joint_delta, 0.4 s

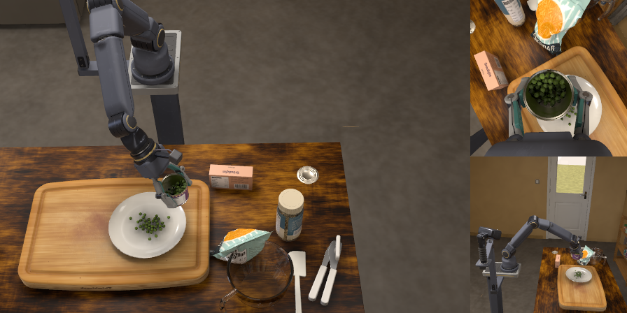R joints 19 33 27 92 22 44 -76, 622 109 171, 25 50 -83, 89 -45 0, 62. Camera 1501 261 1430, -62 -1 -79, 1 100 -2

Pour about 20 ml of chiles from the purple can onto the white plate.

R381437486531486449660495
